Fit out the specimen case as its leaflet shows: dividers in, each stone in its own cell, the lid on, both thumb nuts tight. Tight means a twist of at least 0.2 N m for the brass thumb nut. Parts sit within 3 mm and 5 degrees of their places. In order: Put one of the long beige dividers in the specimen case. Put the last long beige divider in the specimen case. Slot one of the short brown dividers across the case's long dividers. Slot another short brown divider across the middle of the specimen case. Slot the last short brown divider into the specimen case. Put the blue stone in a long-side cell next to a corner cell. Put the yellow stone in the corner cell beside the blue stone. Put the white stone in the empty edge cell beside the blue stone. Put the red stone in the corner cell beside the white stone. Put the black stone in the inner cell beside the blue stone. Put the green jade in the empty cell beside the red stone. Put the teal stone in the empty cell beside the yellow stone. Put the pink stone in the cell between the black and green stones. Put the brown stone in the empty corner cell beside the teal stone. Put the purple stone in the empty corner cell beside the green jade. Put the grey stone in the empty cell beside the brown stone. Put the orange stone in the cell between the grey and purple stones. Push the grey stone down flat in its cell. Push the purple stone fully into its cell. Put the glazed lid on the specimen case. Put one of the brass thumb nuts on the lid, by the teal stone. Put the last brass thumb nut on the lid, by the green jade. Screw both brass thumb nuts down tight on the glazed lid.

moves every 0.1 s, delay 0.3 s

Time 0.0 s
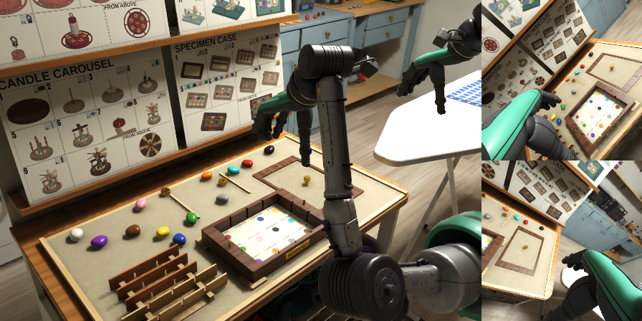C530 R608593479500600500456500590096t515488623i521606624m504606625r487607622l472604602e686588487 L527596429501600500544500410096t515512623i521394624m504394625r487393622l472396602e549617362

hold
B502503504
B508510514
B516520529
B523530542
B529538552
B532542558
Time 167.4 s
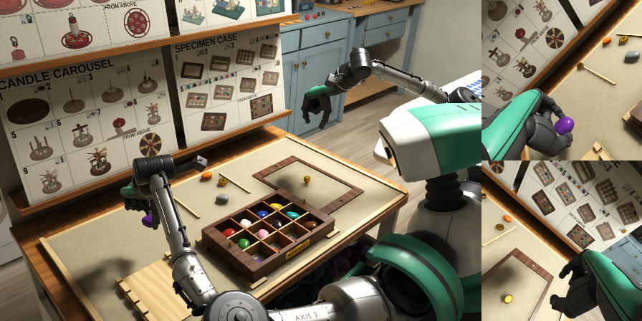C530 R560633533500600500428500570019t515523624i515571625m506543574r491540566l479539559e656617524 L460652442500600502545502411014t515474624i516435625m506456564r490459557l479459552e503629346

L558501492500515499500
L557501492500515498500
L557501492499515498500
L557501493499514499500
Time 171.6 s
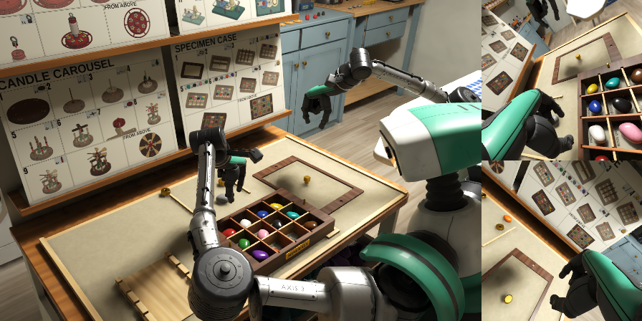C530 R560633533500600500428500570019t515523624i515571625m506543574r491540566l479539559e656617524 L499653477503600500459501409021t515478624i515428625m506456574r490459566l478461559e497627377

L488523526501508501500
L494522512501505501500
L497513503501502501500
L499504500
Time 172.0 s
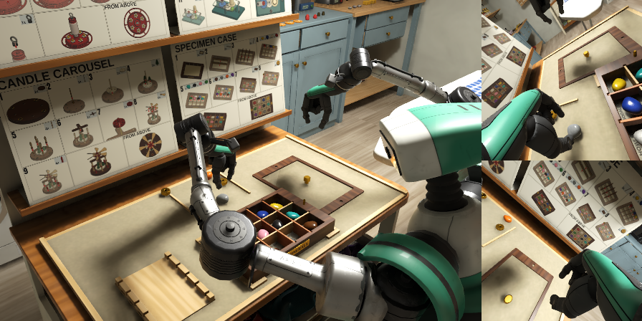C530 R560633533500600500428500570019t515523624i515571625m506543574r491540566l479539559e657617524 L493659494503600500447502415021t515478624i515428625m506456574r490460566l478461560e500629398

hold
L500500499500500500500
hold
Lt500504500i500497500
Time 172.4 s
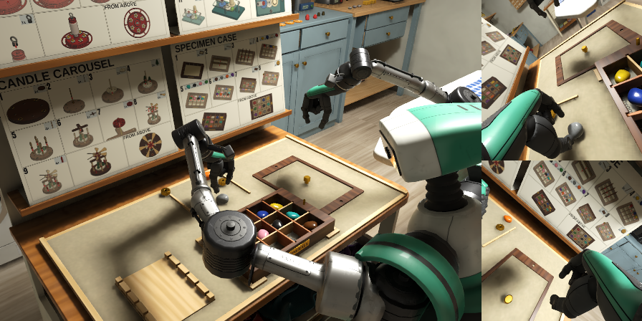C530 R560633533500600500428500570019t515523624i515571625m506543574r491540566l479539559e656617524 L492663495502600501445502416021t515478624i515428625m506456574r490460566l478461560e500630398

L500502500i500496500
L500505500t500504500
L500511499
L500516499
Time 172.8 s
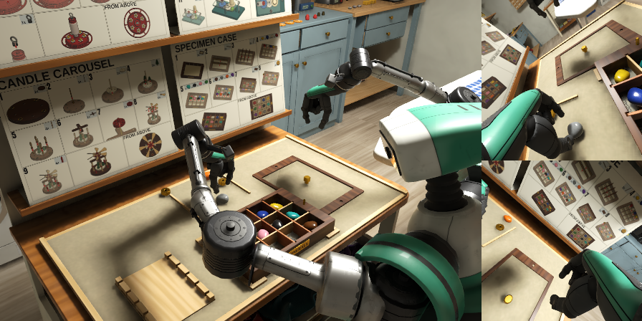C530 R560633533500600500428500570019t515523624i515571625m506543574r491540566l479539559e657617524 L492663495502600501445502416025t515480624i515426625m506456574r490460566l478461560e500631398

L500517499
L500515500
L500511500
L500507500
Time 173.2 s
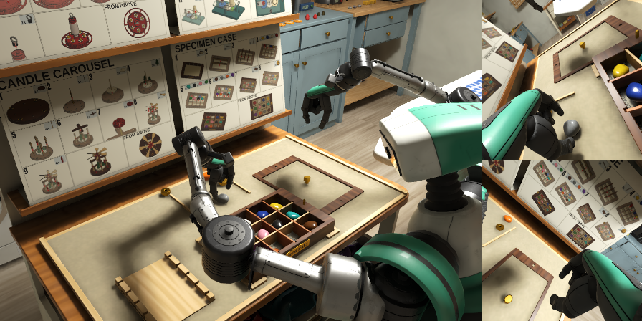C530 R560633533500600500428500570019t515523624i515571625m506543574r491540566l479539559e656617524 L492669495503600501445502416027t515482624i515424625m506456574r490460566l478461560e499633397

hold
hold
hold
hold
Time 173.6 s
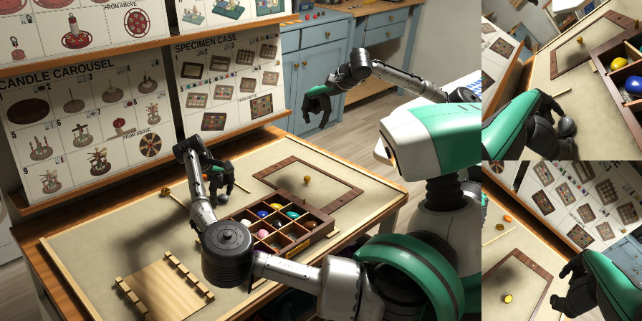C530 R560633533500600500428500570019t515523624i515571625m506543574r491540566l479539559e657617524 L492672495502600501445502416027t515482624i515424625m506456574r490460566l478461560e499635397

L501500500t500497500i499502500
Lt500494500i499505500
hold
L500500499t500496500i500505500
Lt500497500i500505500
Lt500497500i500505500
Lt500497500i500505500
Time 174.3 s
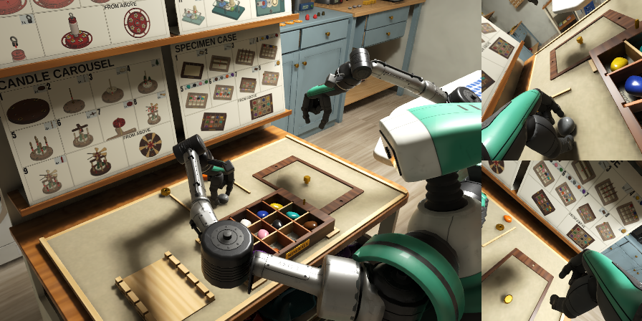C530 R560633533500600500428500570019t515523624i515571625m506543574r491540566l479539559e656617524 L492673495502600501445502416020t515477624i515428625m506456574r490460566l478461560e499635397

Lt500496500i500505500
L500499500t500496500i500501500
L500496500t500498499i501504499
L500487500t500494499i501508498m500500498r500500498l501500498
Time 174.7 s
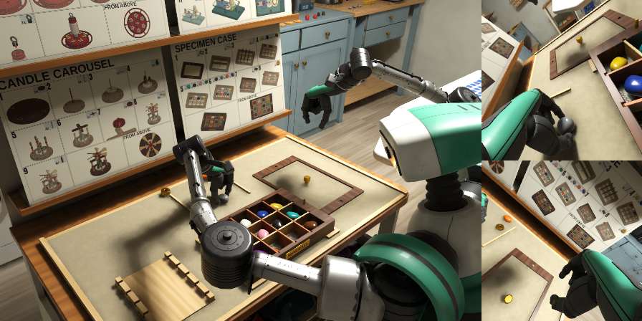C530 R560633533500600500428500570019t515523624i515571625m506543574r491540566l479539559e657617524 L492673495502600501445502416014t515474624i515433626m506456574r490460566l478461560e499635397

L501476499500500499500t501491498i502512497m500500497r500500497e502487501
L505463495499496498500i501510497m500500497l501500497
L511456490498492497500t501488497i501511497m500500497r500500497
L523463479498489496500m500500497r500500497l501500497
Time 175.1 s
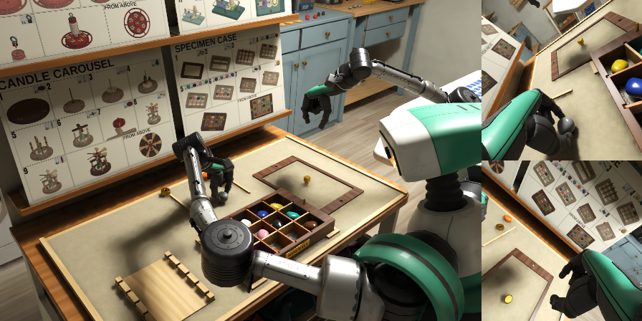C530 R560633533500600500428500570019t515523624i515571625m506543574r491540566l479539559e656617524 L492668495503600501445502416013t515474624i515435625m506456572r490460565l479461558e499633397

L533476469498488496500t501487497m500500497r500500497e494489460
L539488463498488495500m500500497r500500497l500500498e496492451
L541496462498489495500i502511497m500500497r500500497l500500498
L542498461498489495500m500500497l500500498
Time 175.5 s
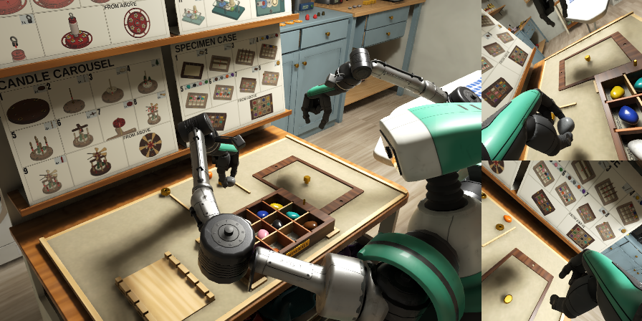C530 R560633533500600500428500570019t515523624i515571625m506543574r491540566l479539559e656617524 L501653487508600499458502409013t515473624i515435625m507456569r490460561l479461555e498627387

L542501461498488495500
L542500461498488495500m500500497r499499498l500499498
Re500501500 L542502462497489495500e508500461
L540505463498489495500e510501464
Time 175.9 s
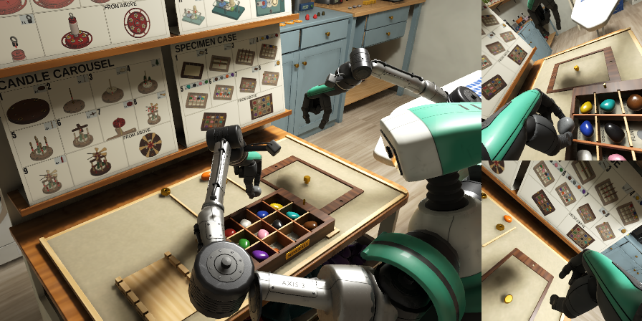C530 R560633533500600500428500570019t515523624i515571625m506543574r491540566l479539559e657617524 L518652471514599499474502404012t515473624i515435625m507456565r491460558l479461553e497626368

L536510467498490495500m500499499r500498499l500499499e510504468
L525513477498492496500
L514515487498495497500
L506511495
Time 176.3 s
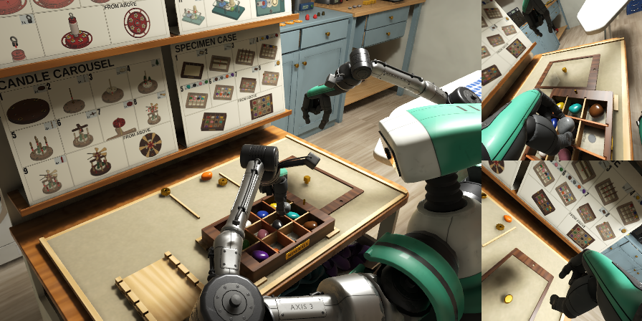C530 R560633533500600500428500570019t515523624i515571625m506543574r491540566l479539559e656617524 L534654455521598499489501401013t515473624i515435625m507456563r490459557l479459552e501627353

hold
hold
L500500499
hold
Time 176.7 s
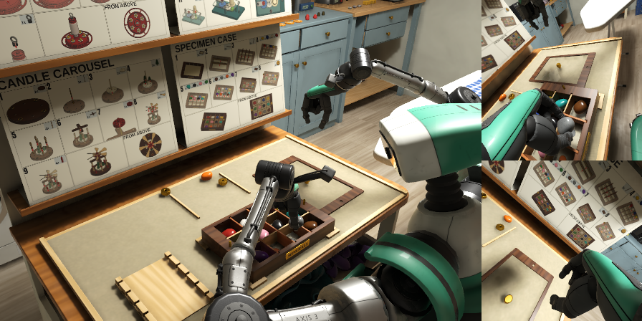C530 R560633533500600500428500570019t515523624i515571625m506543574r491540566l479539559e657617524 L537658452523597498494500400013t515473624i515435625m507455563r490458556l478459551e502629349

L500501500
L500506501500499500500
L500512501
L500516500
L500516500
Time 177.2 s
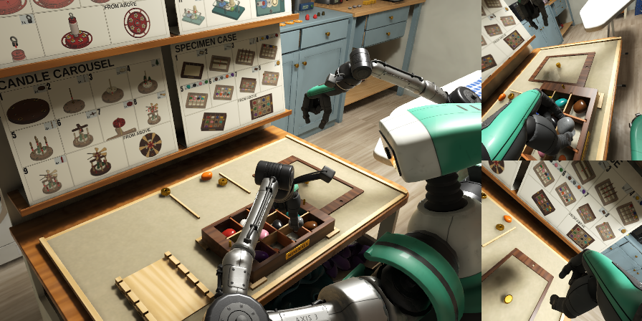C530 R560633533500600500428500570019t515523624i515571625m506543574r491540566l479539559e657617524 L537658452523597498494499400013t515473624i515435625m507455563r490458556l478459551e502629349

L500514500
L500510500
L500505500
hold
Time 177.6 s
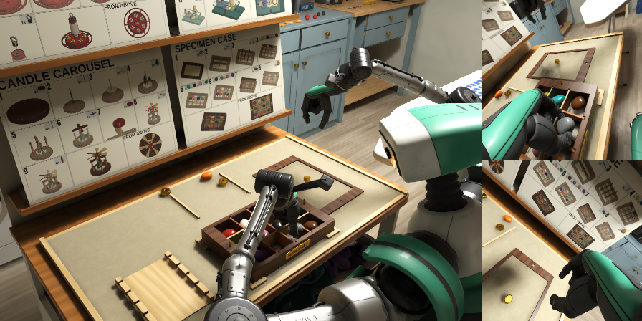C530 R560633533500600500428500570019t515523624i515571625m506543574r491540566l479539559e657617524 L537665452523597498494499400013t515473624i515435625m507455563r490458556l478459551e501631348

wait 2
Lt501494499i501506499
L500498500t499500500i500501500
Lt500501500i500499500
Lt500502500i500499500
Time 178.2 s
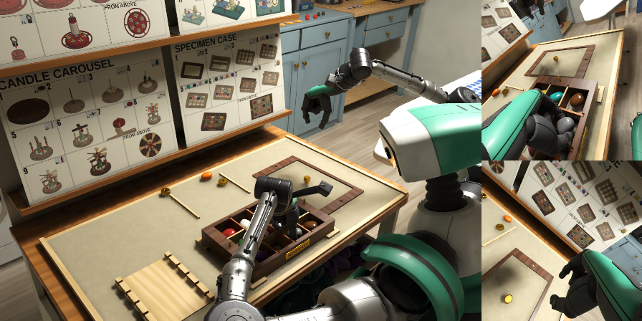C530 R560633533500600500428500570019t515523624i515571625m506543574r491540566l479539559e657617524 L537667452523597498495499400013t515473624i515435625m507455563r490458556l478459551e501632348

L501497500t500502500i500498500
L501494500t500503500i500496500m500500501r500500501l500500501
L500486499i500496500m500501504r500501502l500501502
L498477501501499501500m500502507r500502506l501502505
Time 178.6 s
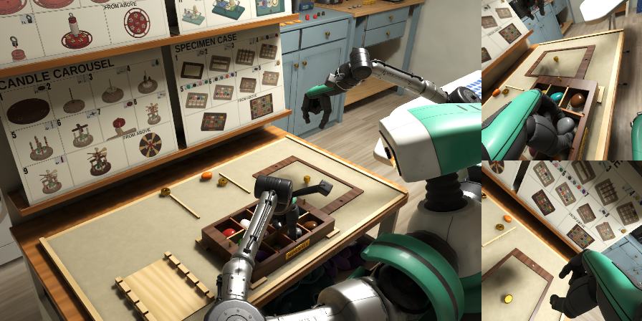C530 R560633533500600500428500570019t515523624i515571625m506543574r491540566l479539559e657617524 L537667452523597498495499400016t515475625i515434626m507455563r490458556l478459551e501632348

L490471512501497503500m500502507r500501505l500501504
L479471526500494505500m500500506e492483526
L471480536499493506500m500499505r500500502l500500502e493482534
L466490542500493507500m500500502r500500502e492486536
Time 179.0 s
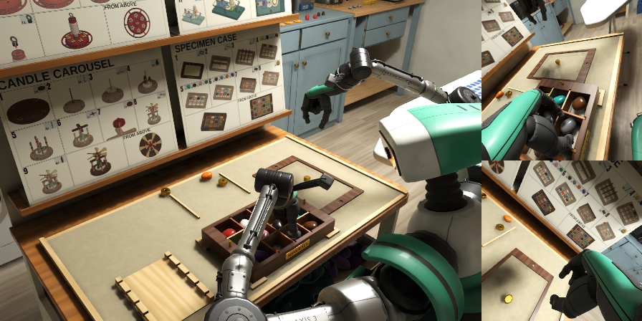C530 R560633533500600500428500570019t515523624i515571625m506543574r491540566l479539559e657617524 L537662452523597499495500400019t515477625i515430626m507456566r490459559l478460553e501630349

L464498544501492507500m500500502r500500502e495488537
L463499545501492508500r500500502l500500502
L463499544501492508500r500500502
L463500544501493508500r500500502
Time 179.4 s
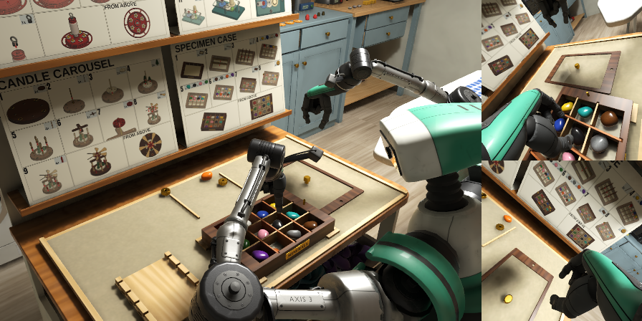C530 R560633533500600500428500570019t515523624i515571625m506543574r491540566l479539559e657617524 L524653468514599500505500400020t515478625i515429626m507457573r490460563l478461557e498623365

L463500544501493508500l501500501e502493539
L463500545501492508500e505492540
L463500545501492508500e508493542
L463500545501492508500
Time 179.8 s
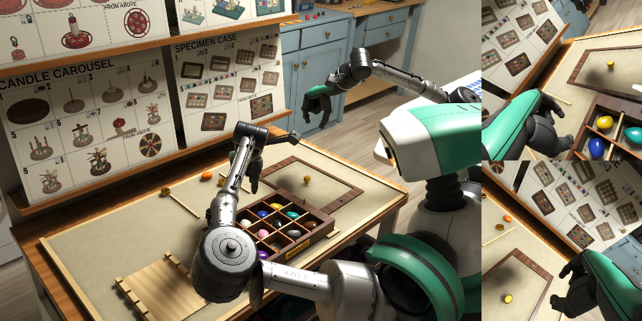C530 R560633533500600500428500570019t515523624i515571625m506543574r491540566l479539559e657617524 L509653487504600502515501401020t515478625i515429626m507457574r490460566l478460559e499620382

L463500544501492508500
L463504544501493508500
L465511541502493508500
L470518536501493508500
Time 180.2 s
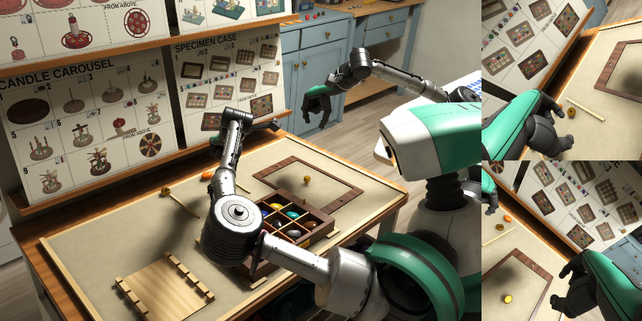C530 R560633533500600500428500570019t515523624i515571625m506543574r491540566l479539559e657616524 L494653506494600502526503404020t515478625i515429626m507457574r490460566l479461559e503618400

L481523523501494506500e512508525
L491521511501496505500
L496514503
hold
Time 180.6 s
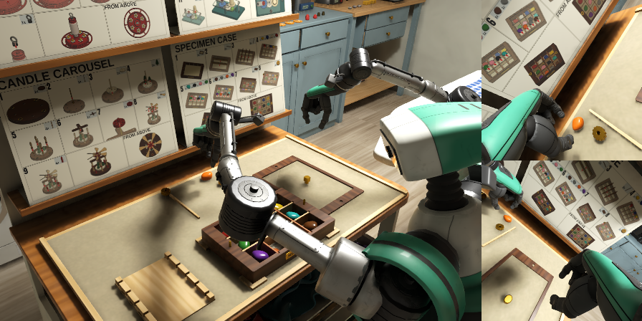C530 R560633533500600500428500570019t515523624i515571625m506543574r491540566l479539559e657616524 L481658522484599501535507406020t515478625i515429626m507457574r490460566l479461559e511622416

hold
hold
L500503499t500502500i500498500
L500506499t500505500i500495500
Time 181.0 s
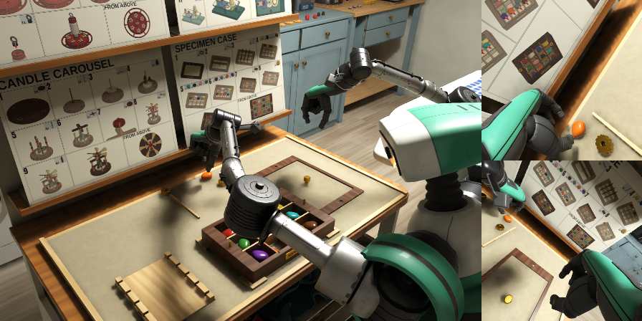C530 R560633533500600500428500570019t515523624i515571625m506543574r491540566l479539559e657617524 L479663524481598502537508407020t515478625i515429626m507457574r490460566l479461559e511623417

L501511500
L501515500
L500517500
L499516500
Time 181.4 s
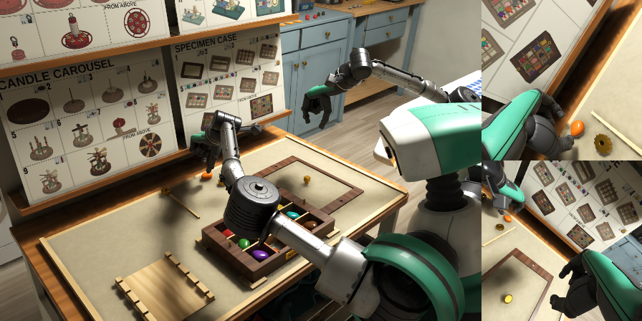C530 R560633533500600500428500570019t515523624i515571625m506543574r491540566l479539559e657617524 L480665524481598502537509407024t515480625i515426626m507457574r490460566l479461559e510624417

L500511500
L501506500
hold
hold
